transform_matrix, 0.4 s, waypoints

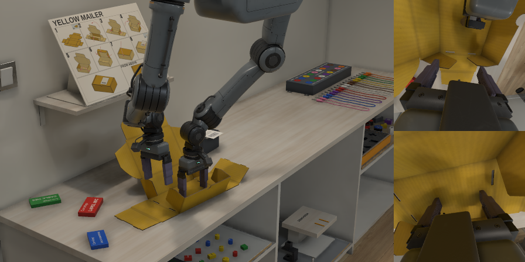R 255 -31 15, 0 0 -100, 1 -100 0, 93. L 270 117 101, -14 1 -99, -99 4 14, 94. Base. Camera -1129 1363 969, 65 -67 -35, -72 -70 -1
right matrix: 1.000 0.006 0.000 0.255 0.006 -1.000 0.000 -0.031 0.000 0.000 -1.000 0.015; gripper: 0.093
left matrix: -0.037 -0.990 -0.138 0.270 -0.999 0.036 0.010 0.117 -0.005 0.138 -0.990 0.101; gripper: 0.094
base: 0.000 0.000 0.000

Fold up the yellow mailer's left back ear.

right matrix: 1.000 0.000 0.001 0.252 0.000 -1.000 0.000 -0.033 0.001 0.000 -1.000 0.007; gripper: 0.094
left matrix: -0.032 -0.997 -0.073 0.255 -0.999 0.032 0.004 0.118 -0.002 0.073 -0.997 0.083; gripper: 0.069
